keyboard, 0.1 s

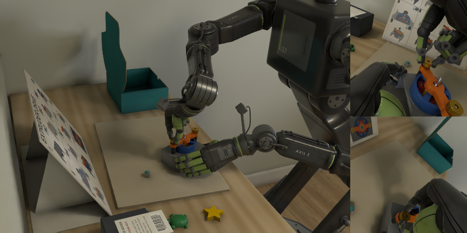R 26 620 1013, 0 100 1, -47 0 88, 6, tips 15 33 124, 16 62 125, 7 45 62, -10 43 56, -22 42 51. L 81 681 1024, -62 53 57, 68 1 73, 96, tips 16 15 121, 22 -111 121, 6 -111 124, -11 -103 122, -28 -104 103. Base. Camera 1529, 2 48 88, 100 -5 0

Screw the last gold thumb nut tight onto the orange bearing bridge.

R> z4 thumb 0 -2 0 index 0 2 0
